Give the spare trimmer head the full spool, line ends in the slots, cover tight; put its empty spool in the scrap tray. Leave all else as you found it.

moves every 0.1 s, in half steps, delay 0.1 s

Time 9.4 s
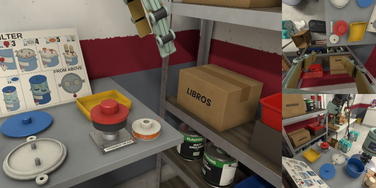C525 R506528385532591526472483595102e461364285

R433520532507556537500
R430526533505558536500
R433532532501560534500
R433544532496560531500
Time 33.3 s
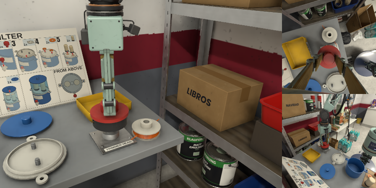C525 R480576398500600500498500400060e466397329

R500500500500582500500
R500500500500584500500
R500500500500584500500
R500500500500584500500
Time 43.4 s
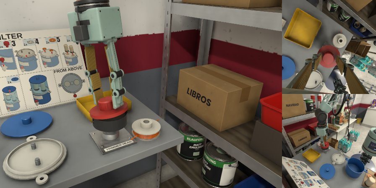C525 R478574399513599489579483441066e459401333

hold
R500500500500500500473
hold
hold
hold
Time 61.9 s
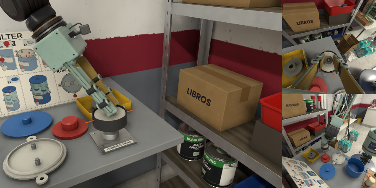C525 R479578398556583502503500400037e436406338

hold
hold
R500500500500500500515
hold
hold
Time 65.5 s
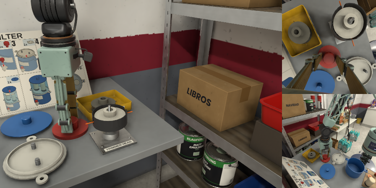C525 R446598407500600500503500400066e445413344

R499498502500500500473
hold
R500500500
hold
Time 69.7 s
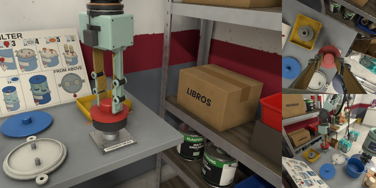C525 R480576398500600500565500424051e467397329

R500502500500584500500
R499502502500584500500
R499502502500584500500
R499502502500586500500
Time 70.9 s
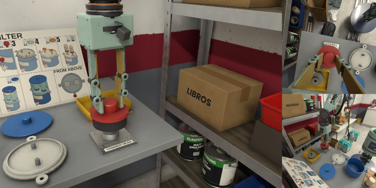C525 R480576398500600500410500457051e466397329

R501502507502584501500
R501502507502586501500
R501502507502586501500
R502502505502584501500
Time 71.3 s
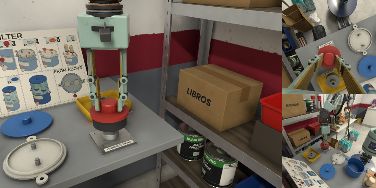C525 R479576398500600499401500517051e466397329

R502502505503584499500
R504502506501586498500
R504502506501586498500
R504502506501584498500
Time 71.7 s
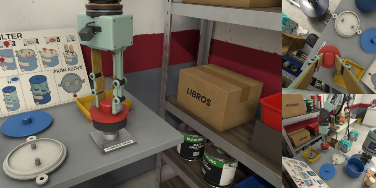C525 R479576398499600499429500570051e466397329

R504502506503584499500
R505502504501584498500
R505502504501584498500
R505502504501584498500
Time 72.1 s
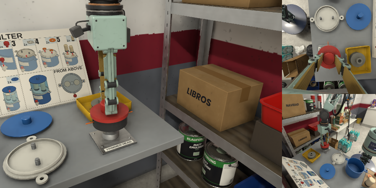C525 R479576398499600500482500598051e466397329

R505500504501586498500
R505500503501586498500
R505500503501584498500
R505500503501584498500
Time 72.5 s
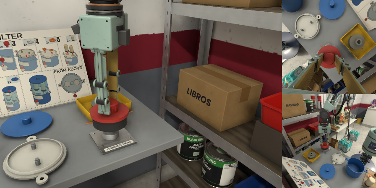C525 R479576398499600500542500591051e466397329

R504500502501566498510
R504500502501534498509
hold
hold
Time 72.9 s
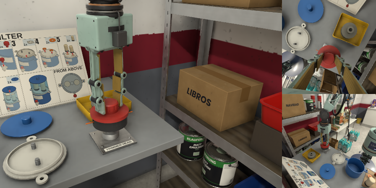C525 R480576398500600500567500574061e467397329

R500500500
R500500500500500500500
hold
hold
R500500500500466500500
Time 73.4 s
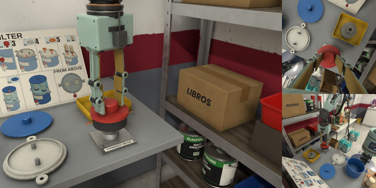C525 R480576398500600500567500574060e466397329

R500500500500430500500
R500500500500414500500
R500500500500414500500
R500500500500414500500
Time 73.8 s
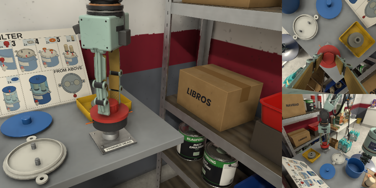C525 R480576398500600500517500598060e466397329

R500500500500414500500
R500500500500414500500
R500500500500414500500
R500500500500414500500
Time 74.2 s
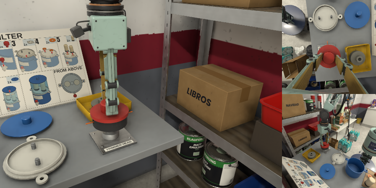C525 R480576398500600500456500590060e467397329

R500500500501414498500
R500500500501414498500
R500500500500414500500
R500500500498414499500
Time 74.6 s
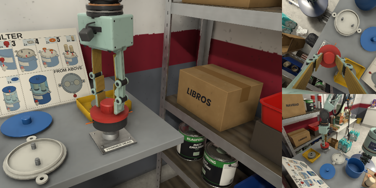C525 R480576398500600500411500547060e466397329

R500500500500414500500
R500500500500414500500
R502500501500416500500
R500500500500414500500
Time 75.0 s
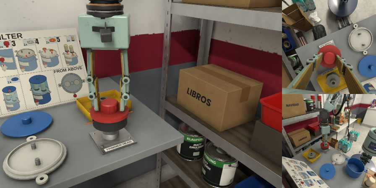C525 R480576398500600500401500486060e467397329

R500500500500414500500
R500500500500414500500
R500500500500414500500
R500500500500416500500
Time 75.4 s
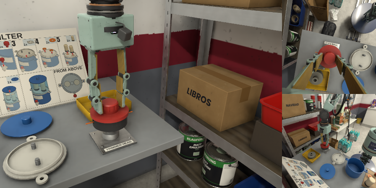C525 R480576398500600500423500436060e467397329

R500500500500414500500
R500500500500414500500
R500500500500414500500
R500500500500414500500
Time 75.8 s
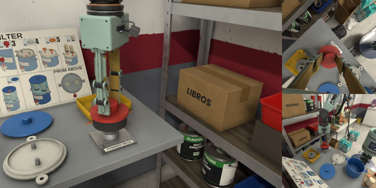C525 R480576398500600500483500401060e467397329

R500500500500414500500
R500500500500414500500
R500500500500414500500
R500500500500414500500
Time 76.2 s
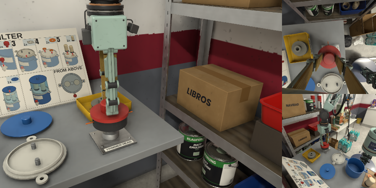C525 R480576398500600500545500411060e466397329

R500500500500420500500
R500500500500450500500
R500500500500482500500
R500500500
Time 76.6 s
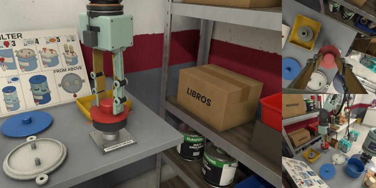C525 R480576398500600500575500434060e466397329

R500500500500502500479
hold
hold
hold
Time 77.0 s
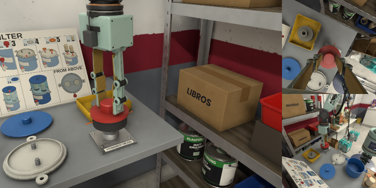C525 R480576398500600500575500433052e466397329

hold
hold
R500500500500504500500
R500500500502534501500
R500500500502566501500
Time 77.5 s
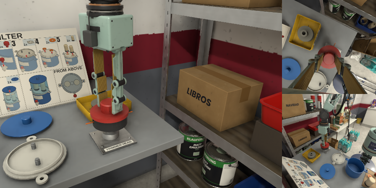C525 R480576398500600500574500433051e466397329

R500500500500580500500
R499500502500582500500
R499500502502584501500
R499500502500584500500
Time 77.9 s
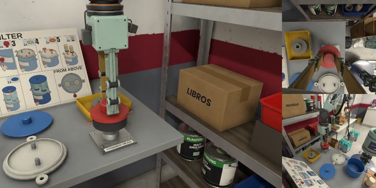C525 R480576398500600500523500403051e466397329

R499500502500584500500
R499500502502584501500
R498500504502584501500
R500500504500584500500
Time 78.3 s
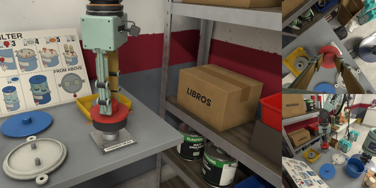C525 R480576398500600500462500407051e466397329

R500500504500582500500
R500500504502582501500
R500500504502584501500
R500500504503584499500
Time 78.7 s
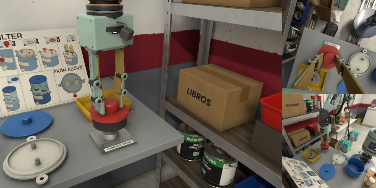C525 R480576398500600499416500445051e466397329

R499500506503584499500
R501500507503584499500
R502500505503584499500
R502498505501582498500
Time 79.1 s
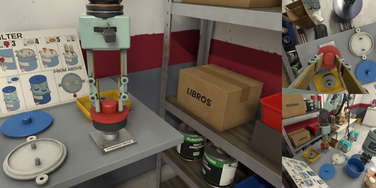C525 R479576398500600499400500504051e466397329

R502498505501582498500
R502498505501584498500
R504498506503584499500
R504498506501584498500
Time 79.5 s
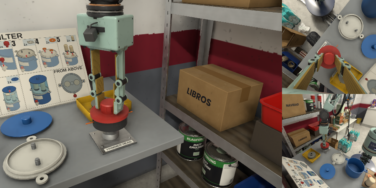C525 R479576398499600499420500561051e467397329

R504498506501582498500
R505498504501584498500
R505498504501584498500
R505498504501584498500
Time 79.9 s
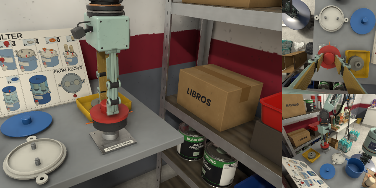C525 R479576398499600500470500595051e467397329

R505498504499582497500
R505498504499582497500
R505498503499584497500
R505498503500584500500
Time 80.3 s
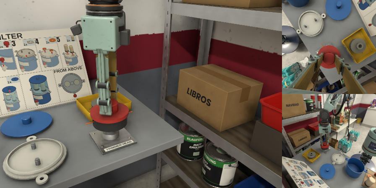C525 R479577398500600500529500596051e466397329

R505498503500584500500
R504498502500564500510
R504498502499532497509
hold
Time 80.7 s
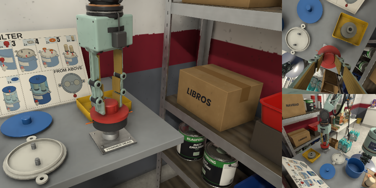C525 R479577398499600500573500568051e466397329

hold
hold
hold
hold
hold
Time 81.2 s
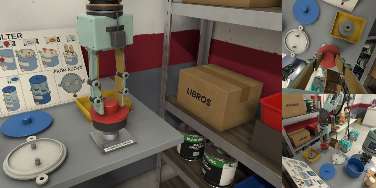C525 R480576398500600500573500568060e466397329

R500500500500466500500
R500500500500430500500
R500500500500414500500
R500500500500414500500
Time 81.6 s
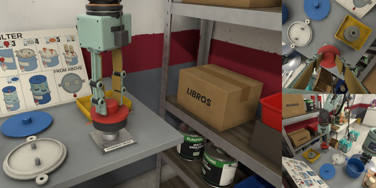C525 R480576398500600500541500591060e466397329

R500500500500414500500
R501500498500414500500
R501500498500414500500
R500500500500414500500
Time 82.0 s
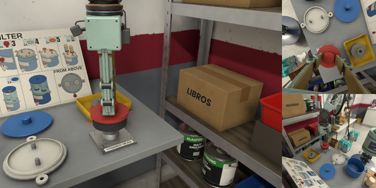C525 R480576398500600501480500598060e466397329

R500500500500414500500
R500500500498414499500
R500500500498414499500
R499500502500414500500
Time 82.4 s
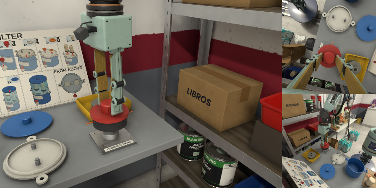C525 R480576398500600500426500567060e466397329

R500500500500414500500
R500500500500414500500
R500500500500414500500
R500500500500414500500
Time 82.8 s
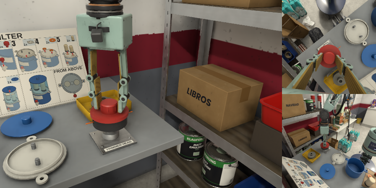C525 R480576398500600500401500511060e466397329

R500500500500414500500
R500500500500414500500
R500500500500414500500
R500500500500416500500
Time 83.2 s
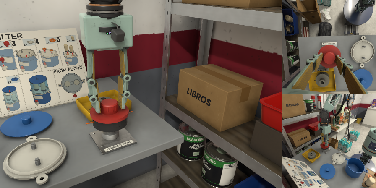C525 R480576398500600500413500450060e466397329

R500500500500414500500
R500500500500414500500
R500500500500414500500
R500500500500414500500
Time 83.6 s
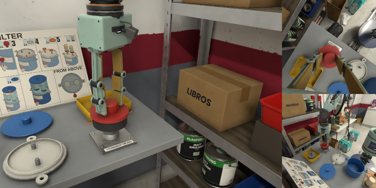C525 R480576398500600500459500409060e466397329

R500500500500414500500
R500500500500414500500
R500500500500416500500
R500500500500416500500
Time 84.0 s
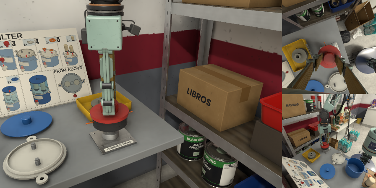C525 R480576398500600500521500402060e466397329

R500500500500414500500
R500500500500420500500
R500500500500450500500
R500500500500480500500
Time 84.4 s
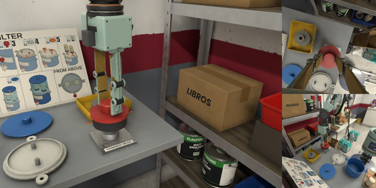C525 R480576398500600500567500426060e466397329

hold
R500500500500502500479
hold
hold
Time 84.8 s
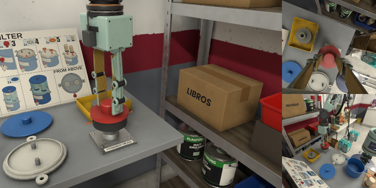C525 R480576398500600500568500427060e466397329

hold
hold
hold
R500500500500506500500
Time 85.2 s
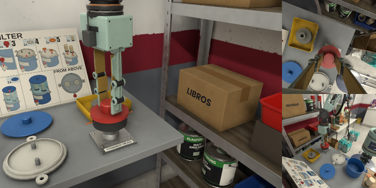C525 R480576398500600500568500427051e466397329

R500500500500534500500
R500500500500564500500
R499500502500580500500
R499500502500584500500
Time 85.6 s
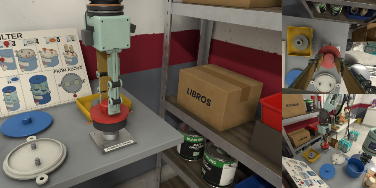C525 R480576398500600500535500406051e467397329

R499500502500584500500
R499500502500584500500
R499498502500582500500
R499498502500582500500
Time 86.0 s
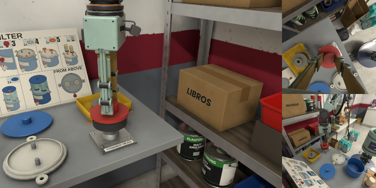C525 R480576398500600500475500403051e467397329

R500498504500584500500
R500498504500584500500
R500498504500584500500
R500498504502582501500
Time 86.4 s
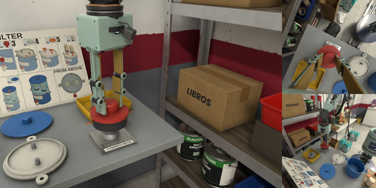C525 R480576398500600499424500435051e466397329

R500498504502582501500
R500498504502584501500
R502498505500584500500
R502498505500584500500
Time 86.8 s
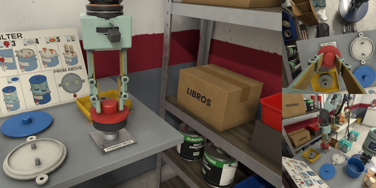C525 R480576398500600499400500490051e466397329

R502498505503584499500
R502498505503584499500
R502498505503582499500
R504498506501582498500
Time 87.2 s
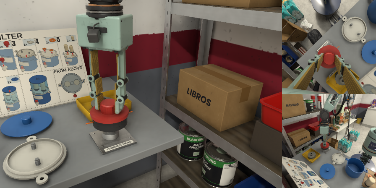C525 R479577398500600499413500549051e466397329

R504498506501584498500
R504498506501584498500
R505498504501582498500
R505498504501582498500
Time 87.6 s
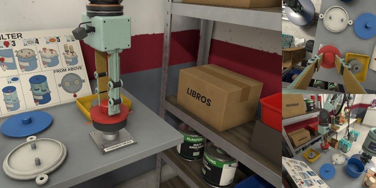C525 R479577398499600500457500590051e467397329

R505498504501584498500
R505498504501584498500
R505498504501584498500
R505498503499584497500
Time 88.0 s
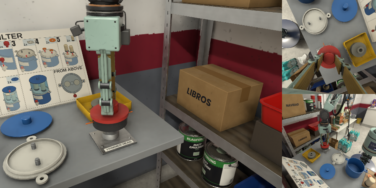C525 R479577398499600500517500599051e467397329

R505498503499582497500
R504498502500582500500
R504498502500584500500
R504498502500566500510
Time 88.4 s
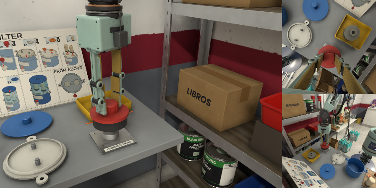C525 R479577398499600500570500571051e466397329

R504498502498532499509
hold
hold
R500500500
